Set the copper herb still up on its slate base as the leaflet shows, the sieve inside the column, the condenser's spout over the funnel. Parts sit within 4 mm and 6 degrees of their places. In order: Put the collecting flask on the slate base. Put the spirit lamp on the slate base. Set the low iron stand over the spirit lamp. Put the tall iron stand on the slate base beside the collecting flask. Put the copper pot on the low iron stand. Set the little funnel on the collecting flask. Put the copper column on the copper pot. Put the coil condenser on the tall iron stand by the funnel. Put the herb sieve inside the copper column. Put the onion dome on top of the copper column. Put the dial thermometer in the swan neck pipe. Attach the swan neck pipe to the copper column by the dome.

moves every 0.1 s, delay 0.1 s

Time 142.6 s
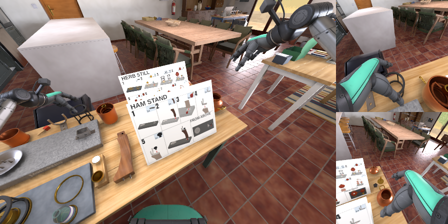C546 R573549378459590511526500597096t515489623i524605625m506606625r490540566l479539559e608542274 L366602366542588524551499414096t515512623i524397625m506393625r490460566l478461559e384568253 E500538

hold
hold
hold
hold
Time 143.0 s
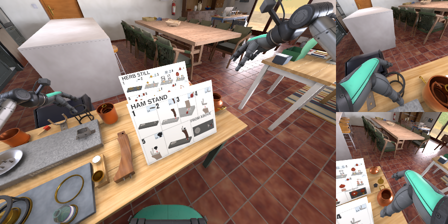C546 R573549378459591511526500597096t515489623i524605625m506606625r490540566l479539559e608542274 L366602367542588524551499414096t515512623i524397625m506393625r490460566l478461559e385568253 E500538

hold
hold
hold
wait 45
L497509499
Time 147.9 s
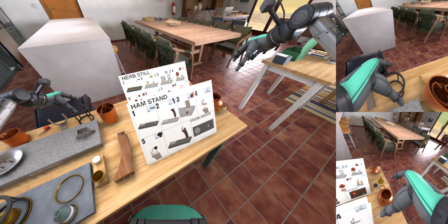C546 R573549378459591511526500597096t515489623i524605625m506606625r490540566l479539559e608542274 L366602367542588524551499414096t515512623i524396625m506393625r490460566l478461559e385568253 E500538

L495518499
L495522500
L497521500501500500500
L499517500
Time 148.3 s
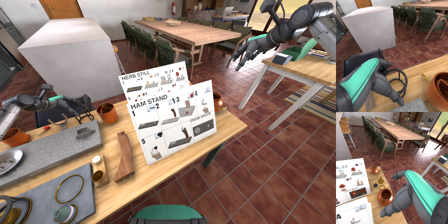C546 R573549378459591511526500597096t515489623i524605625m506606625r490540566l479539559e609542274 L364610366542587524551499414096t515512623i524396625m506393625r490460566l478461559e386570254 E500538

L500512499
L500507499
L500502500
hold
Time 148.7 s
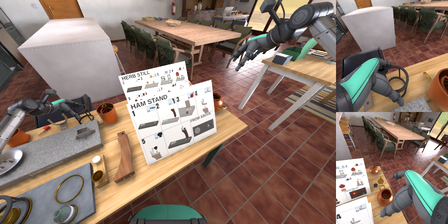C546 R573549378459591511526500597096t515489623i524605625m506606625r490540566l479539559e608542274 L364614366542587525551500414096t515512623i524396625m506393625r490460566l478461559e387572255 E500538

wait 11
Lt500492502i500505501m500505500
Li500505501
Lt500495501i500501500m500505500
Lt500498501i500497499m500505500
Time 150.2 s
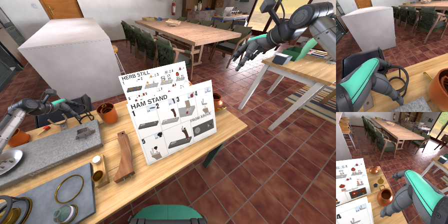C546 R573549378459591511526500597096t515489623i524605625m506606625r490540566l479539559e608542274 L364614366542587525551500414096t515511623i524399626m506398625r490460566l478461559e387572255 E500538

Lm500505500
Lm500505500
Lm500505500
Lm500505500
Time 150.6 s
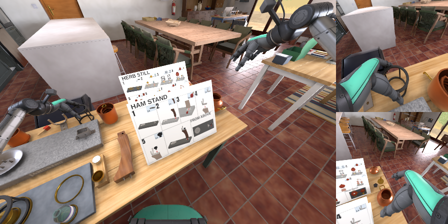C546 R573549378459591511526500597096t515489623i524605625m506606625r490540566l479539559e608542274 L364614366542587525551500414094t515510624i524397625m506404625r490460566l478461559e387572255 E500538

Lm500505500
Lm500505500
Lm500505500
Lm500505500
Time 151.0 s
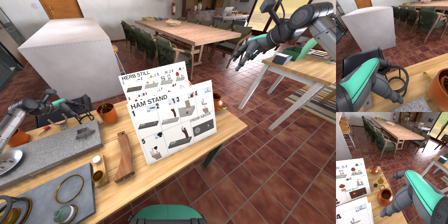C546 R573549378459591511526500597096t515489623i524605625m506606625r490540566l479539559e608542274 L364614366542587525551500414090t515508624i524397625m506410625r490460566l478461559e387572255 E500538

Lm500505500
Lm500505500
Lm500505500
Lm500505500
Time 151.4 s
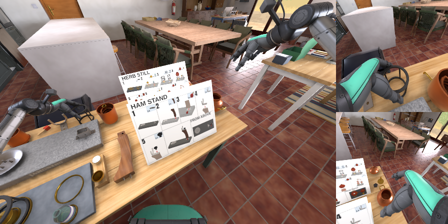C546 R573549378459591511526500597096t515489623i524605625m506606625r490540566l479539559e608542274 L364614366542587525551500414087t515508624i524397625m506416625r490460566l478461559e387572255 E500538

Lm501505500
Lm501505500
Lm500505500
Lt500496501i500499500m500501500
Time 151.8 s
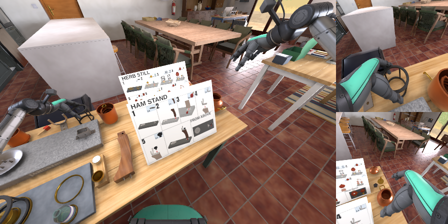C546 R573549378459591511526500597096t515489623i524605625m506606625r490540566l479539559e608542274 L364614366542587525551500414084t515508624i524397625m507421625r490460566l478461559e387572255 E500538

Lt500491502i500502501m500502499r500500499l501500499
Lt500486502i500505501m500504498r500500497l501500497
Lt500487502i500506502m500505499
Lm500506499r500500497
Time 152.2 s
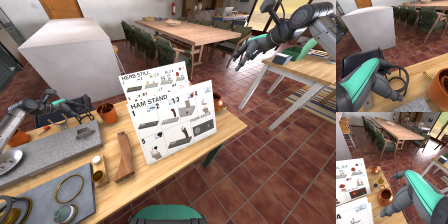C546 R573549378459591511526500597096t515489623i524605625m506606625r490540566l479539559e608542274 L364614366542587525551500414076t515502625i524399626m506423624r490460564l479461558e387572255 E500538

Lt501491501i500504501r500500497l501500498
Ll501500498
Lr500500497l500500498
Li499503501r500500497l500500498
hold
Lr500499498l500499498
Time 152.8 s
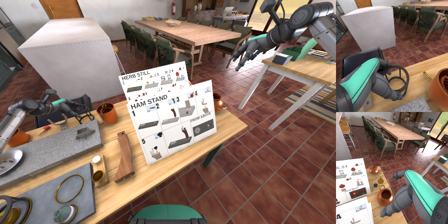C546 R573549378459591511526500597096t515489623i524605625m506606625r490540566l479539559e608542274 L364614366542587525551500414073t515500625i524401626m506424625r490460560l479460554e387572255 E500538

hold
hold
Lr500499499l500499499
hold
hold
L500500501t500493501m500504500r499499499l500499499
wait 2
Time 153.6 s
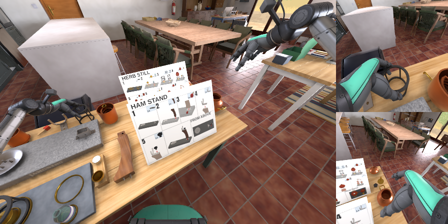C546 R573549378459591511526500597096t515489623i524605625m506606625r490540566l479539559e608542274 L364614367542587525551500414073t515500625i524400626m506425625r490459557l478458551e387572255 E500538

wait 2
R500502501 L500499500
R500514505 L500494500
R501528510 L500489500
R502539514 L500490500t500491501i500504501m500505499r500499499
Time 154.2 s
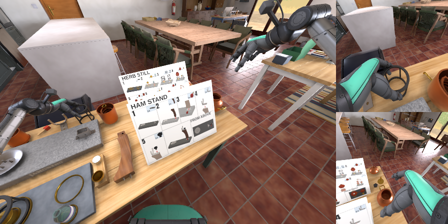C546 R573551379459591511526500597096t515489623i524605625m506606625r490540566l479539559e608543275 L364614367542587525551500414073t515501625i524401626m506425625r490458556l478458551e387572255 E500538

R502545516
R501548517 L500498499
R501547517
R501547516
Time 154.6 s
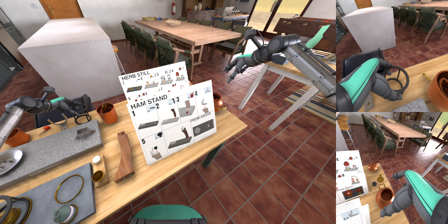C546 R574570385459591511526500597096t515489623i524605625m506606625r490540566l479539559e605549276 L364611367542587525551500414072t514500625i524401626m506426625r490457556l478458551e387571254 E500538

R502547516
R502544515
R501539514e485508510
R501530511
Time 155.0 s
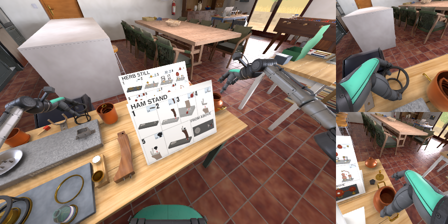C546 R575589393459590511526500597096t515489623i524605625m506606625r490540566l479539559e599555280 L364611366542587525551500414071t514500625i524401626m506426625r490457556l478458551e387571254 E500538

R501521508 Lt502491501m500503500
R501512504
hold
hold
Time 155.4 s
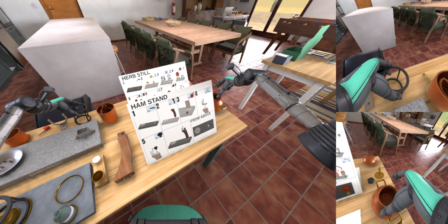C546 R575600396459590511526500597096t515489623i524605625m506606625r490540566l479539559e594557283 L364611366542587525551500414071t514499625i524401626m506425625r490457556l478458551e387571254 E500538

hold
hold
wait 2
R501499500
hold
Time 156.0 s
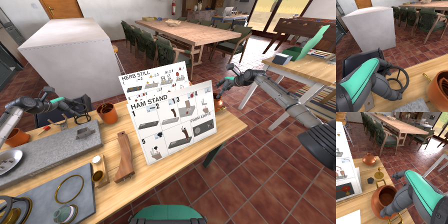C546 R575600396459591511526500597096t515489623i524605625m506606625r490540566l479539559e594557282 L364611367542587525551500414071t515499625i524401626m506425625r490457556l478458551e387571254 E500538

hold
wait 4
Lt501492501i498504501
hold
hold
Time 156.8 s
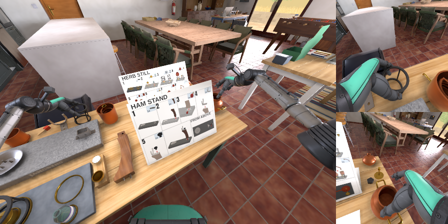C546 R575600397459591511526500597096t515489623i524605625m506606625r490540566l479539559e594557283 L364611367542587525551500414071t515499625i524401626m506425625r490457556l478458551e387571254 E500538

hold
hold
hold
hold
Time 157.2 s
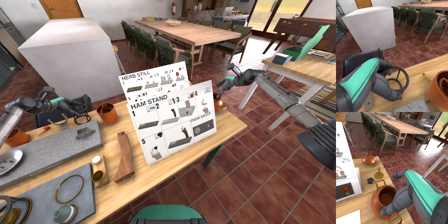C546 R575600396459591511526500597096t515489623i524605625m506606625r490540566l479539559e594557283 L364611367542587525551500414071t515499625i523401626m506426625r490457556l478458551e387571254 E500538

hold
hold
hold
hold
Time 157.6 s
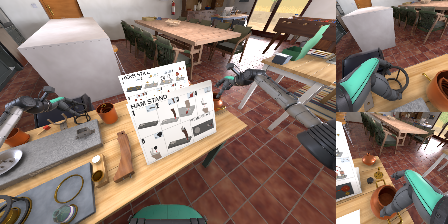C546 R575600396459591511526500597096t515489623i524605625m506606625r490540566l479539559e594557283 L364611367542587525551500414071t515499625i523401626m506426625r490457556l478458551e387571254 E500538

hold
R500512499
R499524499499501500500 Lt500492500i500503500
R499526500
R500519500
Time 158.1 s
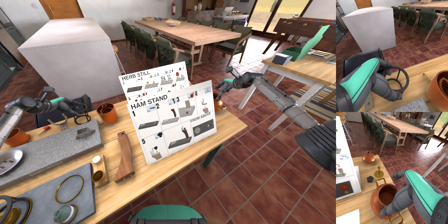C546 R575605396459591511526500596096t515489623i524605625m506606625r490540566l479539559e593559283 L364611367542587525551500414071t514500625i523401626m506426625r490457556l478458551e387571254 E500538

R500510499
R500503499
hold
hold
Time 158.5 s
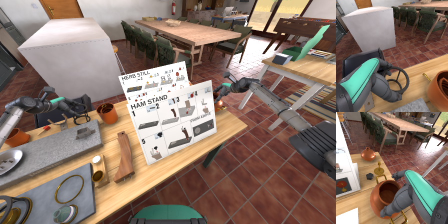C546 R575610396459591511527501596096t515489623i524605625m506606625r490540566l479539559e592561283 L364611367542587525551500414071t513500625i523402627m506427625r490457556l478458551e387571254 E500538

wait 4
Lt502490502i500501500m501501500
hold
hold
hold
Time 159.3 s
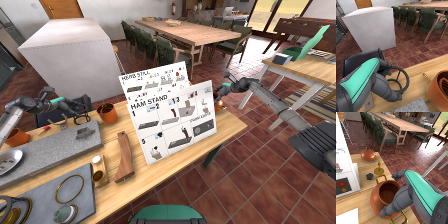C546 R575610396459591511527501596096t515489623i524605625m506606625r490540566l479539559e591560283 L364611367542587525551500414072t514501625i523402627m506427626r490457556l478458551e387571254 E500538

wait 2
Rt500509501i500492501m500494500
hold
Rt500508501m500494500
Rt500506501i500496500m500494501
Rt500506500i500496500m500494500
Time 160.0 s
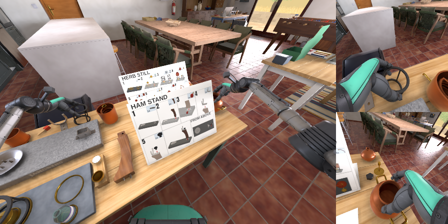C546 R575610396459591511527501596086t515498624i524597626m506600625r490540566l479539559e591560283 L364611367542587525551500414072t514501625i523402627m506426626r490457556l478458551e387571254 E500538

Ri500496500m500495500
Rt500499500i500496500m500495500
Rt500498500i500496500m500495500
Ri500496500m500495500
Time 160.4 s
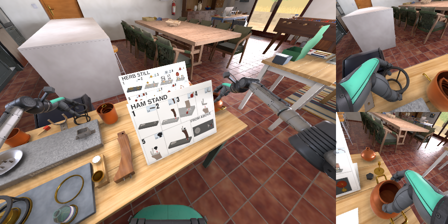C546 R575610396459591511527501596076t515501624i524591626m506592625r490540566l479539559e592561283 L364611367542587525551500414072t514501625i523402627m506426626r490457556l478458551e387571254 E500538

Ri500496500m500495500
Ri500496500m501500500
Rt500501500i500501500
Rt500509501i500497500m500496500r500500499
Rt500510501r500500498l500501498
Rt501510501i500495500m500494500r500500497 Lt503490501m500502499
Rt501510500i500495500m500493499l501501498
Rt501511500i500494500r500501498l501500498
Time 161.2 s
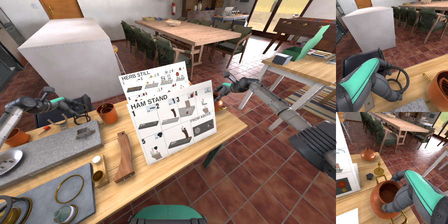C546 R575610397459591511527500596072t515502625i524588625m507590625r490540564l478540558e592561283 L364611367542587525551500414072t514501625i523401626m506426626r490457556l478458551e387571254 E500538

Rt501513500i499493500m499492499r500501498
Rt501514500
Rt501516500i499492500m499491499l500500499 Lt500490501i500501500m500501500
hold
Rt501518500i500491500m500490499r500500499l500501499
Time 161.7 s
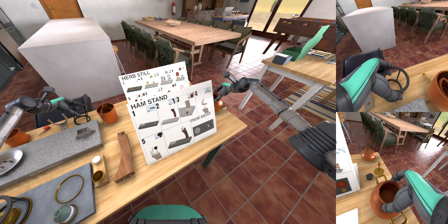C546 R575610397459591511527500596071t515502624i523587625m507589625r490541561l479540556e592561283 L364611367542587525551500414072t515501625i523401626m506427625r490457556l478458551e387571254 E500538

hold
Rt502520500i499490500m499489499r499500498l500500499
Rt502522500l500500499
hold
Rt502524499i499488500m499487499r500501499
hold
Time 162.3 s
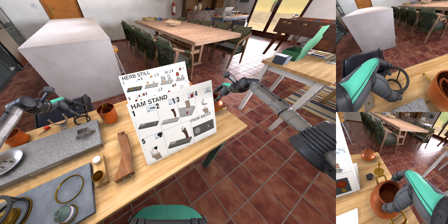C546 R575610397459591511527500596070t515503625i523587625m506589625r490541559l478540554e592561283 L364611367542587525551500414072t514500625i523401626m506426625r490457556l478458551e387571254 E500538

Rt502526499i499487500m500486499l500500499
Rt502527498i499486499
Rt502529498m499485498r500501499
hold
Rt502531497i499485499m499484498l501501499
R500493499t502532497r500500499 L500491500
R500479500t502533497i499484499m499483498 L500475500
R501462501t503534496i499483499r500500499l500500499 L500458500
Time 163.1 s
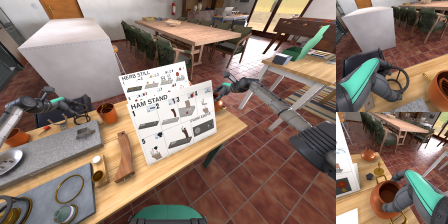C546 R575609396460591511527500596069t514503625i523587626m506588625r490543558l479541552e592560283 L364611366542587525551500414072t514500625i523401626m506426625r490457556l478458551e387571254 E500538

R501449500t503536496i499482499 L500447499
R501444499 L505444497
R501443499e508477502 L514445496
R500445499 L525451495
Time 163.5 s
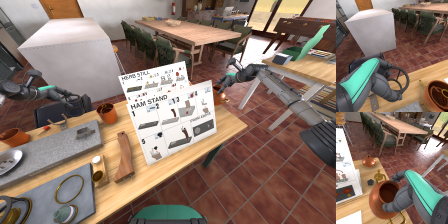C546 R575591397459591511527501596068t514504625i523587626m506587625r490543557l478541552e595555283 L365591366542587525551500414072t514500625i523401626m506426625r490457556l478458551e383565254 E500538

R500446500 L537461493500501499500
R501446500 L546472491
R501445499t503536495m500483497r500501499l500501499 L551484490e496499491
R500446499 L554491490
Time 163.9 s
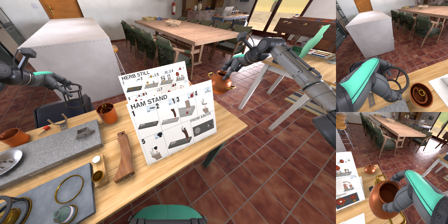C546 R575569397459591511527501596068t514504625i523587626m506587625r490543557l478541551e596545285 L380574364542587525551500414071t514500625i523401626m506426625r490457556l478458551e380562251 E500538

R500445499 L556496489
R500446500 L554500490
R500446500 L549504491
R500448499 L539510492
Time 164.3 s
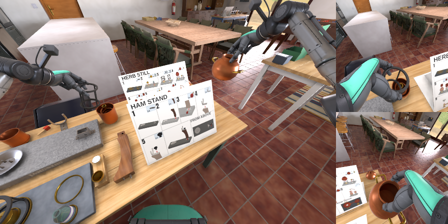C546 R575546397459591511527501596068t514504625i523587626m506587625r490543556l478542551e592535289 L403572360542587525551500414071t514500625i523401626m506426625r490457556l478458551e380564249 E500538

R500452499 L522517495
R500459499 L509517497
R499467499 L502509499
R499477499 L500501499
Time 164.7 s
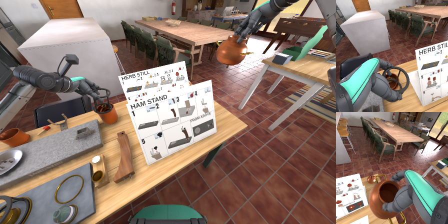C546 R575527397459591510527501596068t514504625i523587626m506587625r490543556l478542551e585521292 L414579358542587524551500414071t514500625i523401626m506426625r490457556l478458551e382568249 E500538

R500489498
hold
hold
R501498499
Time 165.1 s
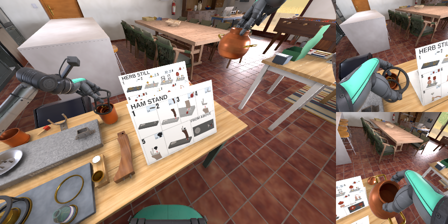C546 R575522397459591511527501596068t514504625i523587626m506587625r490543556l478542551e582517292 L414579358542587524551499414071t514500625i523401626m506426625r490457556l478458551e382568248 E500538

hold
hold
hold
hold
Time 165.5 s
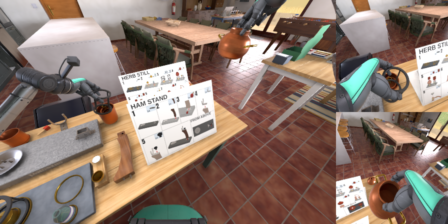C546 R575522397459591511527501596068t514504625i523587626m506587625r490543556l478542551e582517292 L414579358542587524551499414071t514500625i523401626m506426625r490457556l478458551e382568248 E500538

R500497498
L499498498
hold
hold
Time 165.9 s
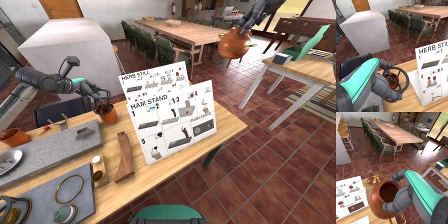C546 R575522396459591511527501596068t514504625i523587626m506587625r490543556l478542551e582517292 L414579358542587524551499414071t514500625i523401626m506426625r490457556l478458551e382568248 E500538

hold
B499501501
B493505506
B484512514
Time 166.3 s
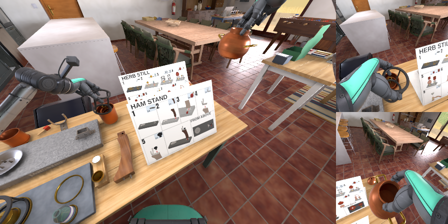C546 R575522396459591511527501596068t514504625i523587626m506587625r490543556l478542551e582517292 L414579358542587524551499414071t514500625i523401626m506426625r490457556l478458551e382568248 E500538

B476519523
B469524529
L496498496501500499500 B463527534
B459530537
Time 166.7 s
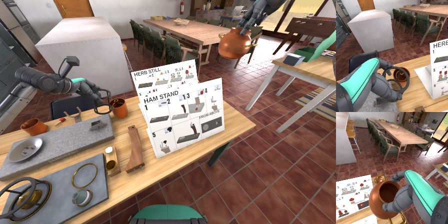C546 R575522396459591510527501596068t514504625i523587626m506587625r490543556l478542551e581516292 L414579358542587524551499414071t514500625i523401626m506426625r490457556l478458551e382568248 E500538

B458531539
B458531539
B461529536
B465526532
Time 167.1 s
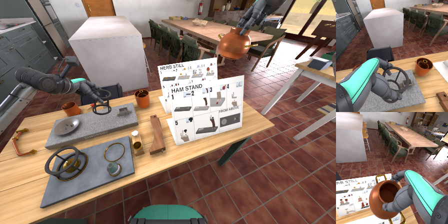C546 R575522396459591511527501596068t514504625i523587626m506587625r490543556l478542551e582517292 L414579358543587525551500414071t514500625i524401626m506426625r490457556l478458551e382568248 E500538

B472521526
B479516519
B488509511
B495505506
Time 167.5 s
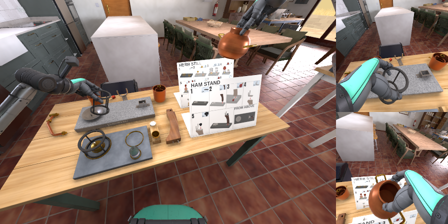C545 R575521397459591511527500596068t515504625i523587626m506587625r490543556l478542551e583517293 L414579358543587525551500414070t514499625i524402627m506426625r490457556l478458551e383568249 E500538

B495507507
B490513512
B483521519
B478528525
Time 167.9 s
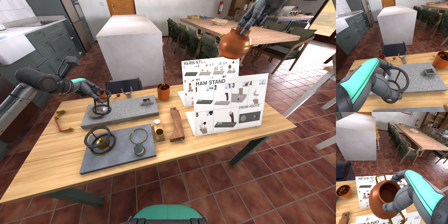C546 R575523396459590510527502596068t514504625i523587626m506587625r490543556l478542551e580516291 L414579358542587524551499414070t515499625i524402627m506426625r490457556l478458551e381568246 E500538

B473533531
B471535534
B469537536
B469538536
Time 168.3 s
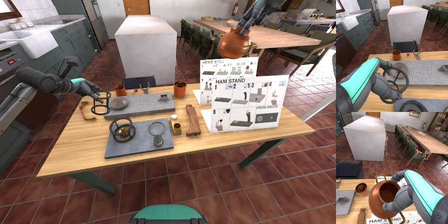C546 R575522396459591511527501596068t515504625i523587626m506587625r490543556l478542551e582517292 L414579358543587525551500414070t515499625i524402627m506426625r490457556l478458551e383568248 E500538

B469537535
B472534532
B476530529
B481524523
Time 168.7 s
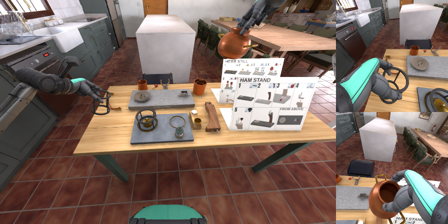C546 R575521397459591511527501596068t515504625i523587626m506587625r490543556l478542551e582517293 L414579358543587525551500414070t515499625i524402627m506426625r490457556l478458551e383568248 E500538

B486517516
B492510509
hold
hold
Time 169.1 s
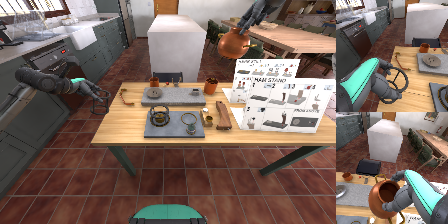C546 R575521397459591511527501596068t515504625i523587626m506587625r490543556l478542551e582517293 L414579358543587525551500414070t515499625i524402627m506426625r490457556l478458551e383568248 E500538

hold
hold
L499498498
hold
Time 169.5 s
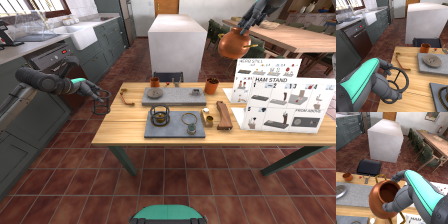C546 R575522396459591511527501596068t515504625i523587626m506587625r490543556l478542551e582517292 L414579358543587525551500414070t515499625i524402627m506426625r490457556l478458551e382568248 E500538

hold
hold
L516498500500502499500
L533498501501503498500
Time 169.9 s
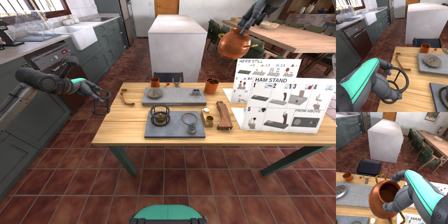C546 R575522396459591511527501596068t515504625i523587626m506587625r490543556l478542551e582517292 L414579358543587525551500414070t515499625i524402627m506426625r490457556l478458551e382568248 E500538

L546498502501505497500i499502500m501504499
L552498503501505497500
L555498503502506497500
L554498502502506497500
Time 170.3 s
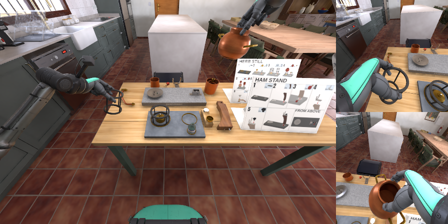C546 R575522396459591511527501596068t515504625i523587626m506587625r490543556l478542551e582517292 L432579360547585523545499411069t515499625i524403627m506426625r490457556l478458551e388573254 E500538

L554498502502506496500
L554498502501505496500
L554498503501505497500
L554498503502506497500
